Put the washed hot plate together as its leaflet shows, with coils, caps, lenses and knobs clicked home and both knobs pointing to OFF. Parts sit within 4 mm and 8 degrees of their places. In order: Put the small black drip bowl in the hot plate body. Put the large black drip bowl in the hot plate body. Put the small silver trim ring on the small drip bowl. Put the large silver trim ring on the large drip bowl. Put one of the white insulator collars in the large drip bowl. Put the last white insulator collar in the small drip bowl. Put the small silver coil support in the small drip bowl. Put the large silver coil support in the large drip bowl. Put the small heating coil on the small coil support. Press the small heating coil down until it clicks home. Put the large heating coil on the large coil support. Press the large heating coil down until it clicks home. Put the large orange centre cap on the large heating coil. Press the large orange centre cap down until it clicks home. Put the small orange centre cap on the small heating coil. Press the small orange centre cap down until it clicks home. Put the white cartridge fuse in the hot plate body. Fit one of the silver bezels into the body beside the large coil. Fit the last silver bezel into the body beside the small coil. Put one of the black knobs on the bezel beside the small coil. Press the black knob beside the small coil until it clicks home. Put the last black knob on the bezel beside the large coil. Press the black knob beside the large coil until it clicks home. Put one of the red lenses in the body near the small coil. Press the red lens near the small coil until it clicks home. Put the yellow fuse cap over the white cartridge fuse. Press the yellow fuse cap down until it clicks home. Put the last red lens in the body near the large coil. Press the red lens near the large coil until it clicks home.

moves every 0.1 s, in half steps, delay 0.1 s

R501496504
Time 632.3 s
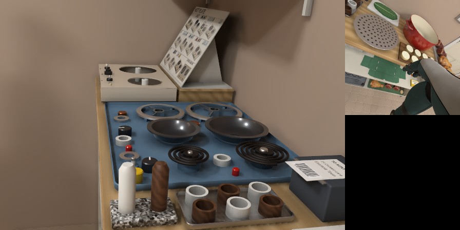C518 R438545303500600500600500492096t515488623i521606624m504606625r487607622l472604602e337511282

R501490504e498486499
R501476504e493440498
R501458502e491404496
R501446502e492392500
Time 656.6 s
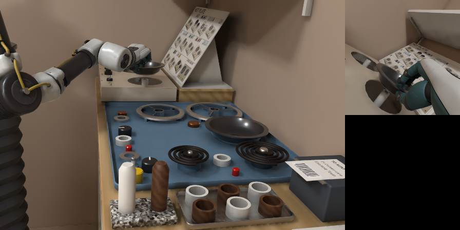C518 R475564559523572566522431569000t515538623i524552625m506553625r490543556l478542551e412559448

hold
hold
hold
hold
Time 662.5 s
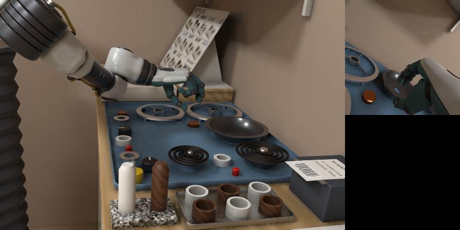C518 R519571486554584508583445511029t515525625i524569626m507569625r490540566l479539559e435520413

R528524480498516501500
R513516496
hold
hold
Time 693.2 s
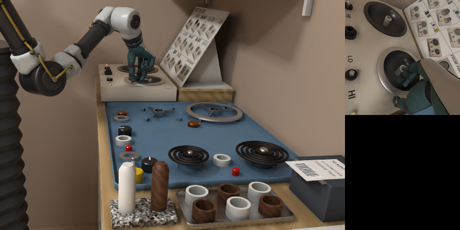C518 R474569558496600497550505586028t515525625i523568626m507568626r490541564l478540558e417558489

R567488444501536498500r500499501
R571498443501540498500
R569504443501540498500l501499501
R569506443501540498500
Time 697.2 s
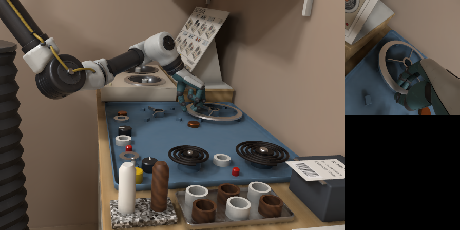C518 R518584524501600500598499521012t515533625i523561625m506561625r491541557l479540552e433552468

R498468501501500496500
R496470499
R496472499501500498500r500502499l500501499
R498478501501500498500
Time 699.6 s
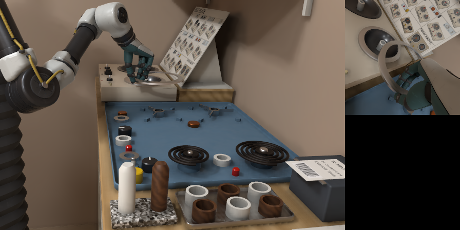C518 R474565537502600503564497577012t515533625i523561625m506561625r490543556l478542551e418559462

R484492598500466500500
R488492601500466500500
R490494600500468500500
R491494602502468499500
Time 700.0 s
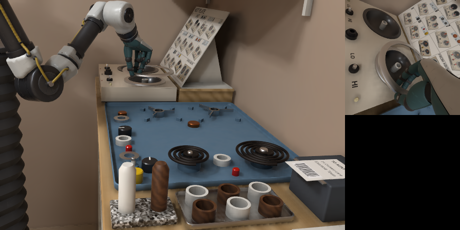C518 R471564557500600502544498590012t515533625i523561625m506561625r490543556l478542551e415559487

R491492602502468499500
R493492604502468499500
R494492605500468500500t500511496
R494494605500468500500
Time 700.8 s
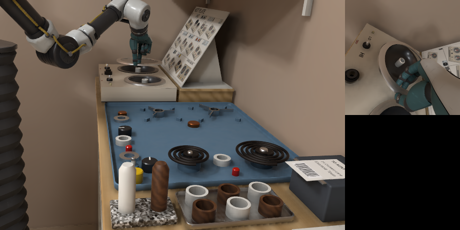C518 R469564597498600502503498600012t514533624i523561625m506561625r490543556l478542551e418541519

R498522538501488498500
R498522517501494498500
R497514505502496499500
hold
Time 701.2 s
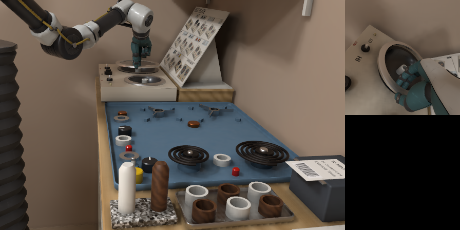C518 R469569602499600502497498600012t514533624i523561625m506561625r490543556l478542551e419538522

hold
hold
R499500504496502499500
R500504508494502500500
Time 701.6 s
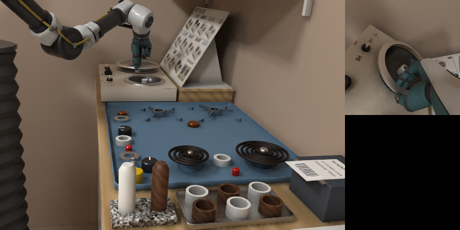C518 R469569603499600502497498600012t514533624i523561625m506561625r490543556l478542551e419537523

R498506509494500500500
R499508502
R498506499
R499502496
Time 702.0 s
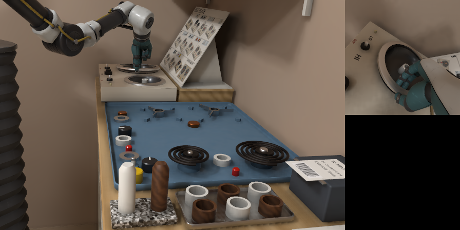C518 R469571604499600499497501600012t514533624i523561625m506561625r490543556l478542551e419536524

R498502494502500499500
R496502495504500499500
R496502495
R497500497504500499500
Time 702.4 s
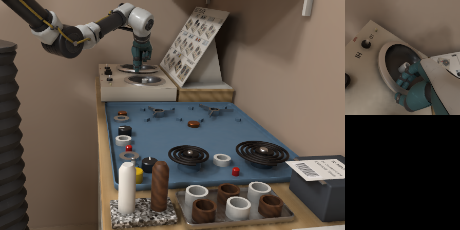C518 R469573603499600500497500600012t514533624i523561625m506561625r490543556l478542551e419537523

R498498499
hold
hold
Rt500506499i500497499m500497499
Rt500501500i500499500m500499500
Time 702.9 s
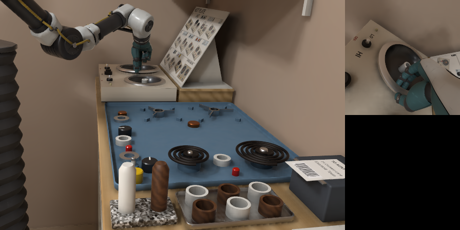C518 R469573603499600501497498600013t514533624i523561625m506561625r490543556l478542551e419538522

Rt500498500i500502500m500502500
Rt500496500i500505500m500504500
Ri500504500
Rm500503500r500499502l500499501
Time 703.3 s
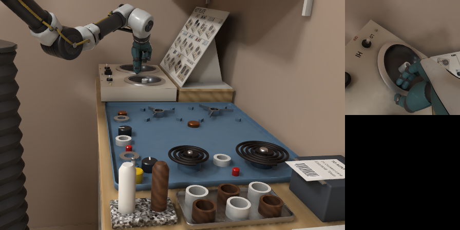C518 R469573603499600502497498600020t514529624i523565625m506564626r490543556l478542551e419538522

Rt501499500r500498504l500498504
Rr500499503l501497504
Rr500499506l501499505
hold
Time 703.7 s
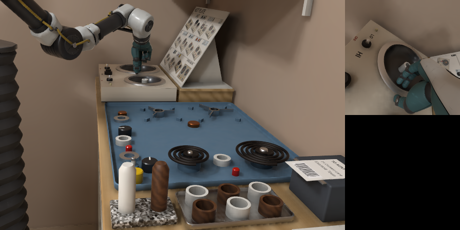C518 R469573603499600502497498600022t515528624i523565625m506566626r490541560l479539555e419538522

R498488499500502500500t500488500i500511500m500511500r500499504l500500503
R499474496500504500500t500485500i500515500m500515500r500500502
R505460486500510500500r500500502l500500502
R512454468498520501500r500500502
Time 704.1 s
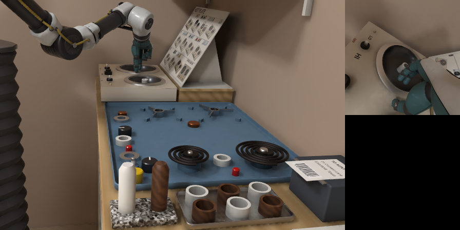C518 R470569602499600502500498600048t515516624i523579625m506579626r490540565l478539558e419538522

R520456451498528501500
R523462440500534500500
R527468434500536500500
R529474432500536500500
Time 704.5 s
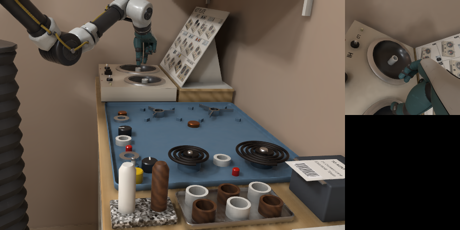C518 R475562591499600502522499598052t515513624i523580625m506581626r490540566l478539559e419543516

R529478434500534500500
R527480434498532501500
R523480442498528499500
R517484456498518499500
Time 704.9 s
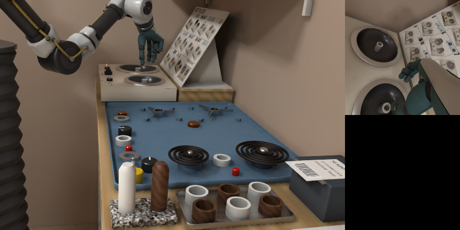C518 R481558578500600502543499590052t515513624i523580625m506581626r490540566l478539559e421547509

R511490472500510500500
R505492486500504500500
hold
R496496501
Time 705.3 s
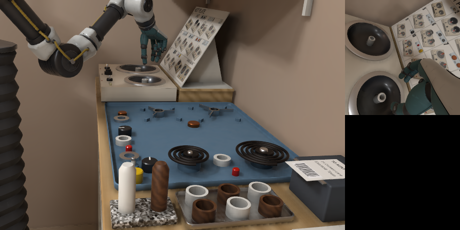C518 R483557574500600501547499588052t515513624i523580625m506581626r490540566l478539559e422548506

hold
hold
hold
B498502499
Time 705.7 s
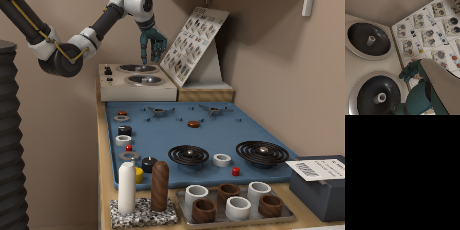C518 R483557574500600501547499588052t515513624i523580625m506581626r490540566l478539559e422548506

B494508494
B488518488
B483527482
B477534477
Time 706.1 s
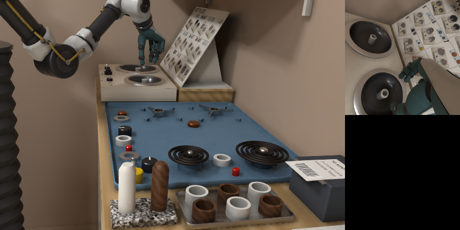C518 R478557570499600501550499587052t515513624i523580625m506581626r490540566l478539559e414548504

B474538474
B473541472
B473541472
B473540473
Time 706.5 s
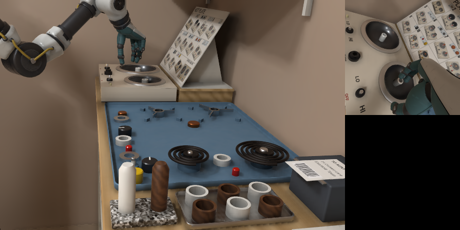C518 R460557559500600501558499582052t515513624i523580625m506581626r490540566l478539559e394548500

B476535475
B481529479
B485522485
B491513491
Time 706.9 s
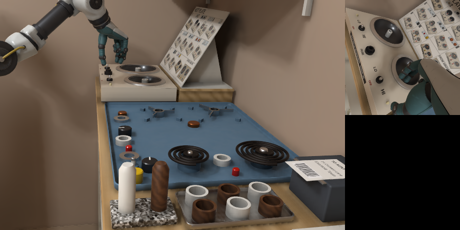C518 R449556554501600501562499578052t515513624i523580625m506581626r490540566l478539559e378548497

hold
hold
R510504483500506500500 B500500500
R509504464500512500500
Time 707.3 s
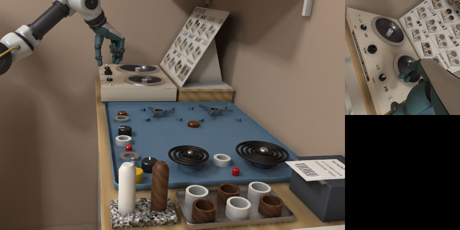C518 R450557552500600501564499577052t515513624i523580625m506581626r490540566l478539559e377548497

R507504444500522500500
R508506431500532500500
R516510423500538500500
R522514421498538501500
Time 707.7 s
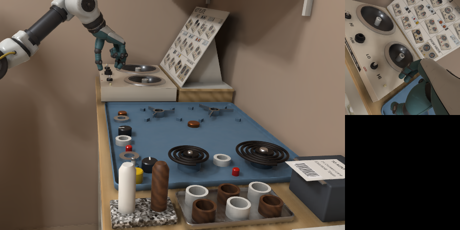C518 R452559539500600501578499563052t515513624i523580625m506581626r490540566l478539559e377552486

R522514421498538501500
R520512422498538501500
R517510420500538500500
R515510421500538500500
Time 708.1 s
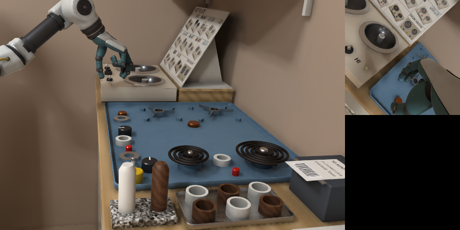C518 R457562523500600501591500540052t515513624i523580625m506581626r490540566l478539559e378553474

R517510420498540499500
R517512420498540501500
R518512422498538501500
R520512422500538500500
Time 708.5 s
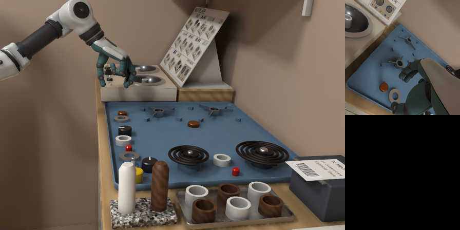C518 R462565507500600500599500514052t515513624i523580625m506581626r490540566l478539559e379553461

R520512422500538500500
R517512420498538501500
R518510422498538501500
R518510422500538500500
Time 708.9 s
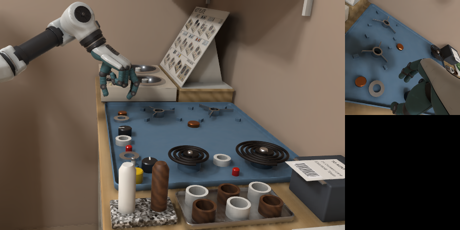C518 R466568491500600500599500488052t515513624i523580625m506581626r490540566l478539559e381549450

R518512422500538500500
R518514422498538501500
R518514422498538501500
R518516424500538500500
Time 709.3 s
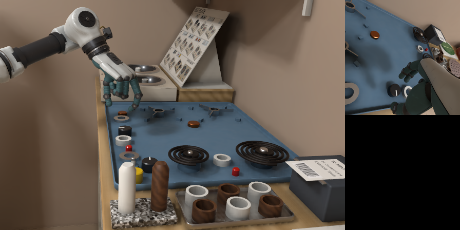C518 R470572476500600500593500462052t515513624i523580625m506581626r490540566l478539559e383545441

R519522426500538500500
R517528433500536500500
R512530453498528501500
R505530474498516501500
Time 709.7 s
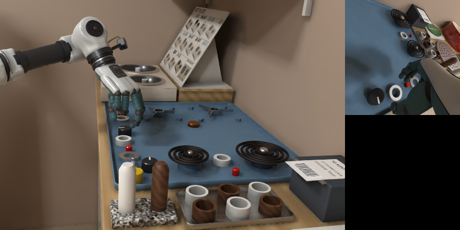C518 R474577462499600500581501441052t515513624i523580625m506581626r490540566l478539559e384542438

R500520492500508500500
R498506499
hold
hold
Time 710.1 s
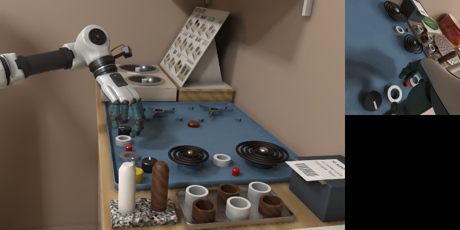C518 R475580461499600501578501438052t515513624i523580625m506581626r490540566l478539559e384543439

hold
R494506502498498499500
R492514500
R492522500
R496522501t500506500i500495500m500494500
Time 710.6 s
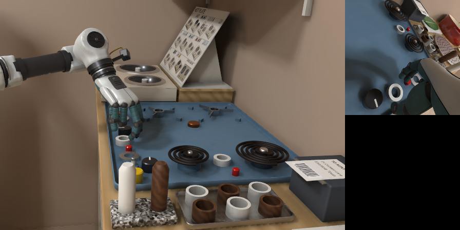C518 R474583461500600500579500439052t515513624i523580625m506581626r490540566l478539559e382544439

R498520501
R499516502i500495500m500494500
R499510502t500504500i500495500m500494500
R498504501t500504500i500495500m500494500
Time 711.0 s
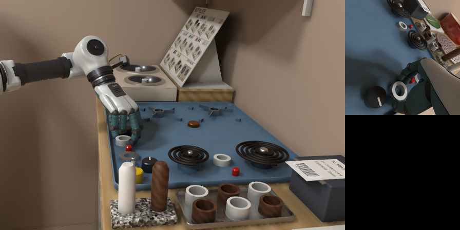C518 R474587461500600500579500439039t515519624i523574625m506573626r490540566l478539559e381546440

R498498501t500504500i500495500m500494500
Rt500501500i500495500m500497500
Rt500499500i500495500m500499499
Rt500503500i500499500m500497499
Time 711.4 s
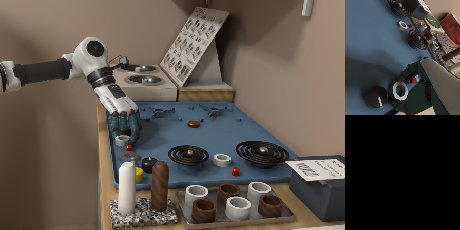C518 R474587461500600499579500439035t515520625i524569626m506570626r490540566l478539559e381546440

Rt501510498i500498499m500495498r500500499l501500499
Rt501516497i499496499m500493498r500500497l501500497
Rt501517496i499494498m500492497
Ri499493499r500500497
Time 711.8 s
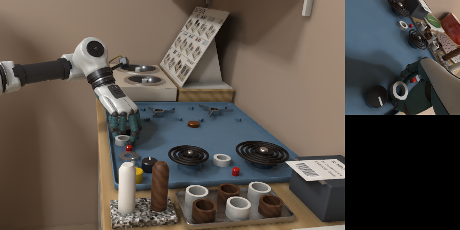C518 R474587461500600500579500439032t515522624i523569625m506569625r490540563l479540557e381546440

Rt501515497r500500497l500500498
Rl501500498
Ri499493498r500500497l501501498
Rr500500497l500501498
R498490501
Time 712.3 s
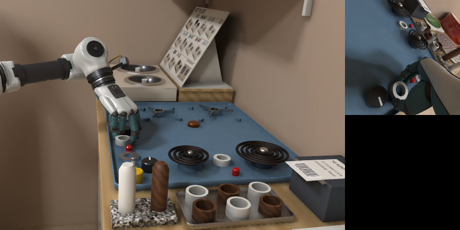C518 R474587461500600500579500439032t515522624i523569625m506569625r490540560l479540554e381546440

R499474502m500492498r500501497l500500498
R497454513499494498500
R496438530499488498500l500501498
R494432554500482500500
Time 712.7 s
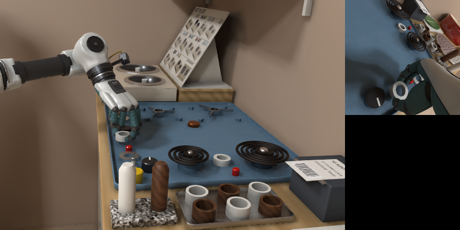C518 R474582462501600499581499441032t515522624i523569625m506569625r491541557l479540552e382544439

R492434577500476500500r499501499
R491444594500472500500
R491454602500472500500
R490462607500472500500r500502499
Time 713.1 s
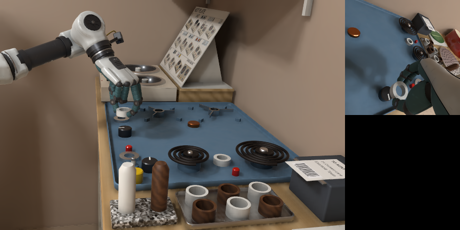C518 R472570478501600500589499455032t515522624i523569625m506569626r490542556l478542551e384547451

R491466608500472500500
R489470609500474500500
R489472609500474500500
R488474607500472500500
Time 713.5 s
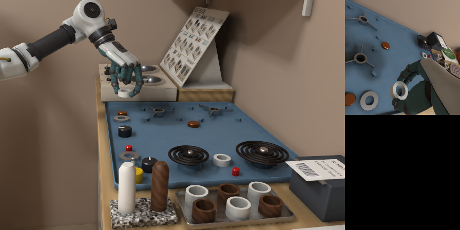C518 R470564499501600499596499472032t515522624i523569625m506569626r490543555l478542551e383550471

R488474607502472499500
R490472605502474499500
R490474598500476500500
R491478581500480500500
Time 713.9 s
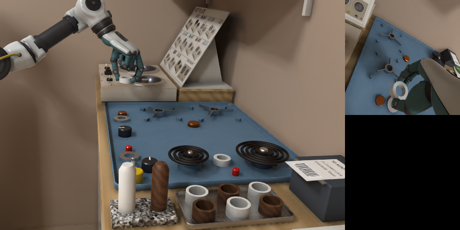C518 R468559523500600500600500493032t515522624i523569625m506569626r490543555l478542551e382548489

R492484560502486499500
R494488537
hold
hold
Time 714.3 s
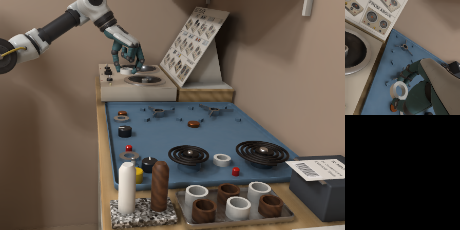C518 R467557532500600500600500499032t515522624i523569625m506569626r490543555l478542551e381546496

hold
R498496501500498500500
hold
B502499503
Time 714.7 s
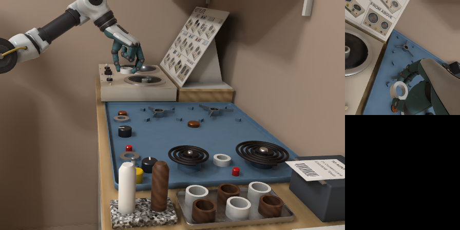C518 R467557532500600500600500500032t515522624i523569625m506569626r490543555l478542551e381546496

B509495514
B519491528
B529487542
R508504506 B535483552
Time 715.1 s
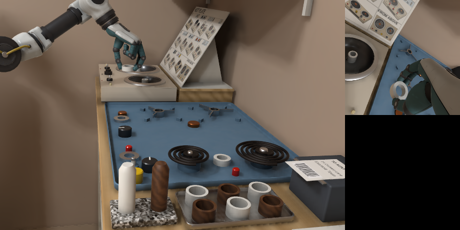C518 R471557546501600501600499507032t515522624i523569625m506569626r490543555l478542551e389545504

B540481558
B541481559
B539483556
R490494501499500498500 B534485551
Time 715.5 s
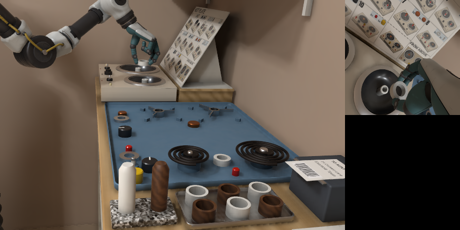C518 R479558579500600500597500523032t515522624i523569625m506569626r490543555l478542551e405546527

B526488540
B518492528
B508496513
hold
